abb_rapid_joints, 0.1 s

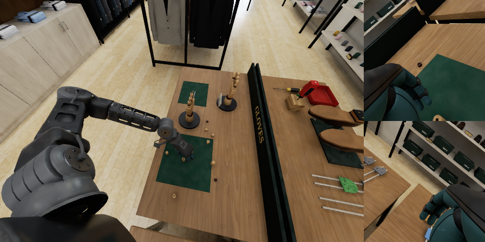R joints 36 106 -28 131 -110 78 -103, 422 -458 1123, 0 1 -100, 76 -65 0, 56, tips 15 11 124, 24 82 125, 6 82 125, -10 41 66. L joints 16 76 -53 120 82 -35 -38, 360 249 806, 0 0 -100, -39 92 0, 27, tips 15 -26 124, 24 -68 125, 6 -68 125, -10 -40 66. Torso joints 368. Base. Head 53 56. Camera 203 57 1521, 34 45 -83, 80 -60 0
T_ROB_R: MoveAbsJ [36.3,105.7,-28.0,130.5,-109.9,78.2,-103.1], vmax, fine, tool0;
T_ROB_R: g_MoveTo 55.6;
T_ROB_R: Set_thumb [15.3,11.3,124.5];
T_ROB_R: Set_index [24.2,81.7,125.5];
T_ROB_R: Set_middle [6.3,82.0,125.3];
T_ROB_R: Set_ring [-9.9,40.6,65.9];
T_ROB_L: MoveAbsJ [16.4,75.7,-52.8,119.7,81.8,-35.1,-37.9], vmax, fine, tool0;
T_ROB_L: g_MoveTo 26.8;
T_ROB_L: Set_thumb [14.6,-25.9,124.2];
T_ROB_L: Set_index [24.2,-67.6,124.9];
T_ROB_L: Set_middle [6.3,-67.9,125.3];
T_ROB_L: Set_ring [-9.9,-39.9,66.3];
Set_torso [368.5];
Set_base [0.0,0.0,0.0];
Set_head [53.1,56.1];

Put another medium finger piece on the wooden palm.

T_ROB_R: MoveAbsJ [36.3,105.6,-28.0,130.5,-109.9,78.3,-103.1], vmax, fine, tool0;
T_ROB_R: g_MoveTo 55.7;
T_ROB_R: Set_thumb [15.2,11.4,124.5];
T_ROB_R: Set_ring [-9.9,40.6,66.0];
T_ROB_L: MoveAbsJ [15.2,73.4,-53.9,116.6,81.3,-33.9,-40.7], vmax, fine, tool0;
T_ROB_L: g_MoveTo 24.8;
T_ROB_L: Set_thumb [14.6,-28.5,124.2];
T_ROB_L: Set_index [24.2,-65.5,124.9];
T_ROB_L: Set_middle [6.3,-65.3,125.3];
T_ROB_L: Set_ring [-9.9,-39.8,66.4];
